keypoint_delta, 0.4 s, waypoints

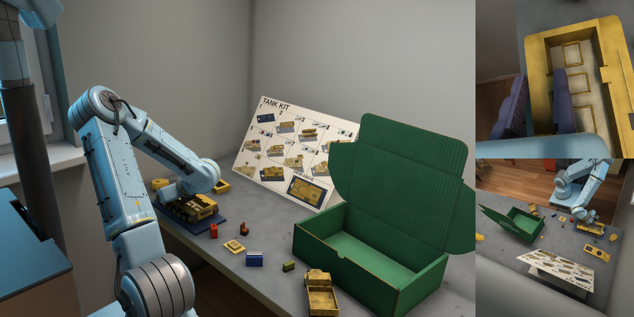R -191 610 1078, -53 63 57, 74 2 68, 29. Camera 663, 1 41 91, 100 -1 0

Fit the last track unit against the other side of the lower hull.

R502484501499499500499499500
